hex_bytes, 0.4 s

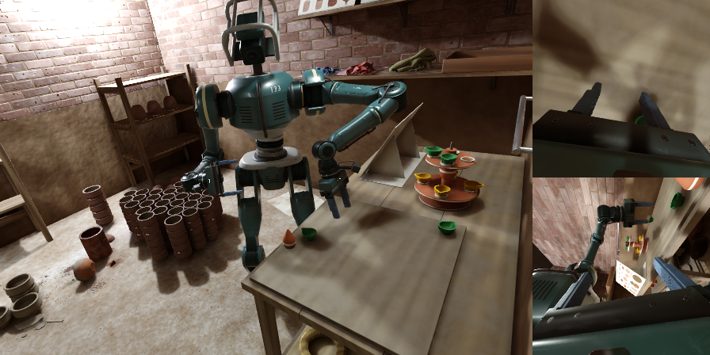R -177 472 1033, 97 -11 -20, 3 94 -35, 110. L 182 544 836, 21 96 -19, -64 -1 -77, 68. Base. Camera 655, -6 43 90, 99 13 0

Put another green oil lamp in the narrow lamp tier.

8008008008008008000004B0B548B083C7E074B62A800800800
